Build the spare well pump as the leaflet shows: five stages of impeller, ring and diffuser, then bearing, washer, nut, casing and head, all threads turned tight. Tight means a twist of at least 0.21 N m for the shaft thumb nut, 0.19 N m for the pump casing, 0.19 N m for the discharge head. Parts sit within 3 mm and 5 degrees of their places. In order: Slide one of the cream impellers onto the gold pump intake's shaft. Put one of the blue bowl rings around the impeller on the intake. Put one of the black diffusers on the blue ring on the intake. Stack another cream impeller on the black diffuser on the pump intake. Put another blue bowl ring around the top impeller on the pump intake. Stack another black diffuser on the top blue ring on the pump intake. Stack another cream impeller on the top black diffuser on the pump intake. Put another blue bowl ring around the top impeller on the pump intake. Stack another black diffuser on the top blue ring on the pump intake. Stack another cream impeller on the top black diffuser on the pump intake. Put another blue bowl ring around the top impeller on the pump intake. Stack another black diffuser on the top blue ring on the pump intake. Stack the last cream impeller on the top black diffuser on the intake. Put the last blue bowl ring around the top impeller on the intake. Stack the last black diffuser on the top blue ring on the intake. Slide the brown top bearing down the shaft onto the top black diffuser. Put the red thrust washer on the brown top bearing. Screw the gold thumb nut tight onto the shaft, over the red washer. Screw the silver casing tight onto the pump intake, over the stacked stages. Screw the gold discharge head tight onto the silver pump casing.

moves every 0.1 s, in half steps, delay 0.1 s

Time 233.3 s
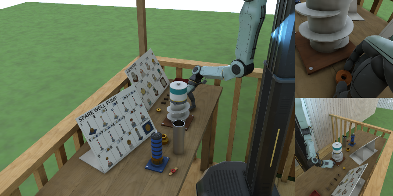C530 R554747633510592463403500474017t522530629i523579631m508553590r487548580e623662603

Rt501505498i501495498m500499496r500500496
hold
R500498500t499502499i500497499m500500496r500500496
R498490500t499500499m500500496r500500497
R498478500m500500496r500500497
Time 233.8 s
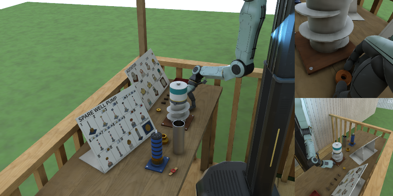C530 R554747633510592462403500474016t523531629i523580630m508552585r487548575e623662603

R500452500m500500496r500501497
R500426498t500503499i501496499r500501497
R499406498t500504499i501495499m500501497
R499396496t500505498i501494498r500501498
R498394493m500501497r500501498
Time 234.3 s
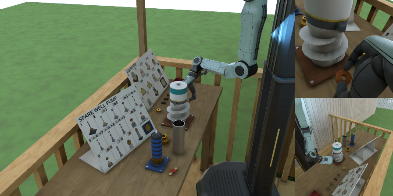C530 R554729633509593463403500474016t522531629i523580631m508553579r487549571e627662599

R496394491498502500500t500506498i501492497r500501498
R494392490m500501498r500501498
R495392486t500507497i501491496
R493394480r500501499
R488396474499502498500
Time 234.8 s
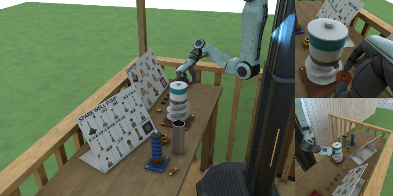C530 R553699630509593463403500476017t522531629i523579631m508554576r487551568e629662596

R484400465
R481408454496504499500
R473432436496506501500
R465456417498506501500
R462482410498506500500
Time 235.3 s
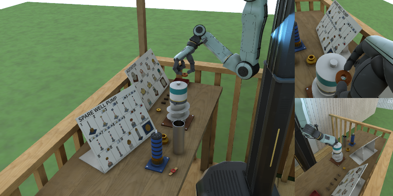C530 R546675614508592463402501480017t522531629i523579631m508554576r487552567e630662597

R464498411498508501500
R463506415498508501500
R465508417498508501500
R465508417500508502500
R465508417499508504500
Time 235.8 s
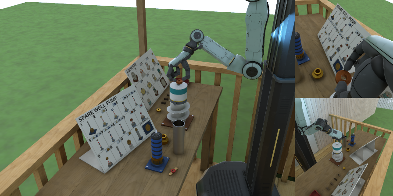C530 R537676592507592462401501486017t522531629i523579631m508554576r487552567e635661597

R467508416497508503500
R467510416498508501500
R465510415500508502500
R462510412500508502500
R461510408500508502500
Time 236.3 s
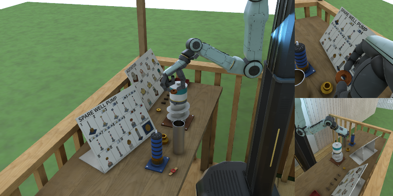C530 R526679567503592462400501494017t522531629i523579631m508554576r487552567e633662602

R460510404498508501500
R459510401498508501500
R457510399500508502500
R457510399500508502500
R457510401500508502500
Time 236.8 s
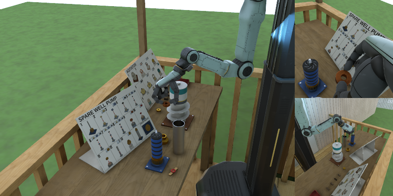C530 R515682540500592462400501502017t522531629i523579631m508554576r487552567e618662599

R457514401500508502500
R458522405500508502500
R462536412498508501500
R471544433498506500500
R484544463
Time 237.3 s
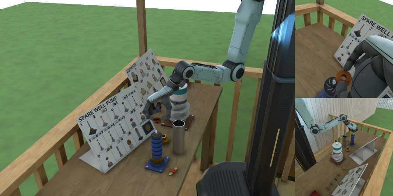C530 R505688517498592461400501508017t522531629i523579631m508554576r487552567e607660589

R495532488500502502500
hold
R501504502
R500500500
hold
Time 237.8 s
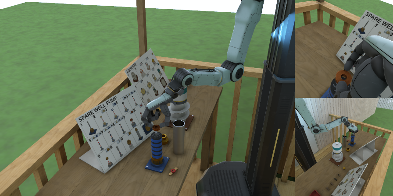C530 R504693515497592461400500509017t522531629i523579631m508554576r487552567e605659587

hold
R500500500
R501502502
R501504502
R501508502
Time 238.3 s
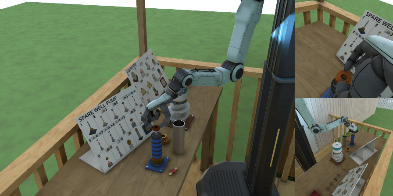C530 R504694515496592461400500509017t522531629i523579631m508554576r487552567e605659587

R500510500
R500510500
R500510500
R500512500
R500510500
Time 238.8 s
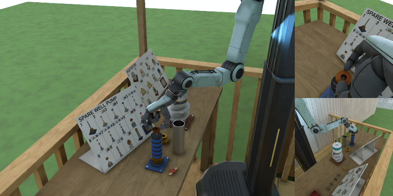C530 R504697515497592461400500509017t522531629i523579631m508554576r487552567e606659588

R500510500
R500510500
R500510500
R502510500
hold
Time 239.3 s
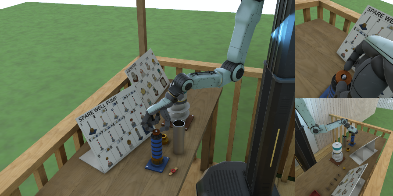C530 R504700515497592461400500509017t522531629i523579631m508554576r487552567e606659588

hold
hold
R500502500
R500506500
R502508500
R501506502
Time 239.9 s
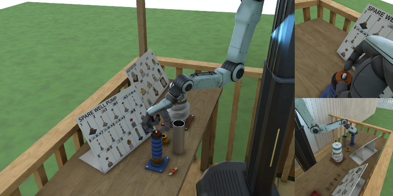C530 R504701515497592461400500509017t522531629i523579631m508554576r487552567e606659588

hold
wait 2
Rt500503498i501496498
Rt499500500i500499500
R500500500t500499500i500501500
hold
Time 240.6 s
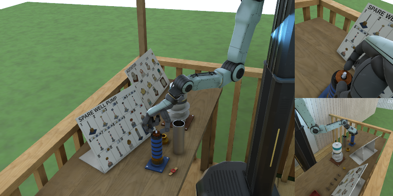C530 R504702515496592461400500509017t522531629i523580631m508554576r487552567e606659588

Rt501498500i500502500
Rt500496500i499505500m500499506r500498505
Ri499505500m500500507r500499506
Rm500500507r500499506
Ri500502499m500500507r500499506
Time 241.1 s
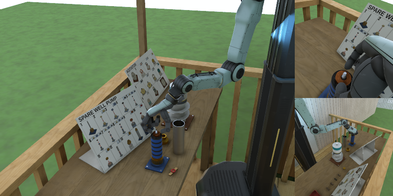C530 R504702515496592461400500509023t522527629i522584631m508553581r487550572e606659588

Rt500500499m500499506r500499505
Rr500499504
hold
R500490500m500500501
R502474500r500500501
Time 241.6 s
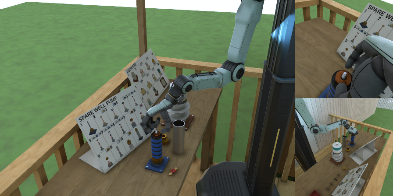C530 R504702515496592461400500509024t522527628i522586630m508553589r487549579e606659588

R511460490506500500500
R526454471517502498500
R540458456526506496500
R548472448532506496500
R552486447534506496500
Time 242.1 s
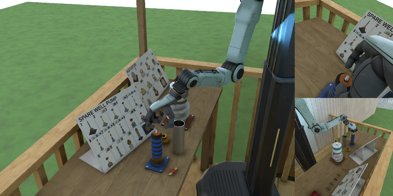C530 R509692510497596471401500512024t522527628i522586630m508553589r487549580e604658583

R554496449534508494500
R545524460528506495500
R527564476517504496500
R513594489509502498500
R507600496504500499500
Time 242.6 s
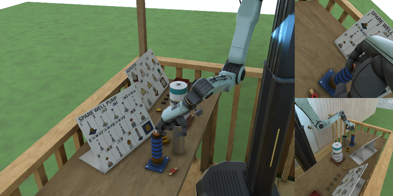C530 R521698500499600497402500518024t522527628i522586630m508553589r487549580e602654570

R504602499
R502602499500500500500
R502600499500500500500
R502596499
R500582500
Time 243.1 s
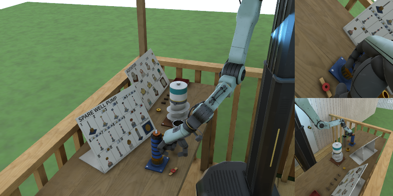C530 R523726499500600501402500518024t522527628i522586630m508553589r487549580e601653568

R500558500
R500534500
hold
hold
hold
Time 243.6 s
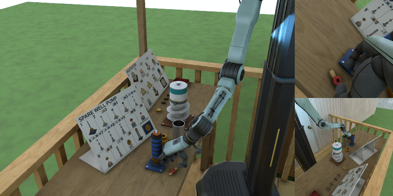C530 R523740499500600500402500518024t522527628i522586630m508553589r487549580e599651564

hold
R500510500t500503500i500497500
R500520498t500501500i500499500
R500526498t500503499i500497499m500500498r500500498
R500528500t500502500i500498500m499500500r500499500
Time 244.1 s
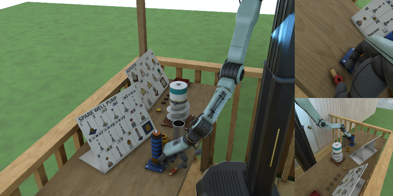C530 R523742499500600500402500518022t522528628i522585630m508553589r487549580e598651563

R500522500t501500500i500499500
R500514500t500503500i500497500m500500499r500500499
R501508502t500501501i500499501m500500501r500501500
Rt500501500i500498500m501500500
R500500500i500501500m500500501r500500501
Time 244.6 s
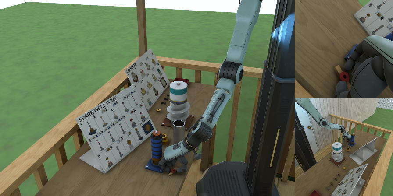C530 R523747499500600500402500518017t522531629i523582630m508553589r487549579e597649561

hold
Rt500501500i500499500
Rt500504500i501495500
hold
Rt500504500i501495500
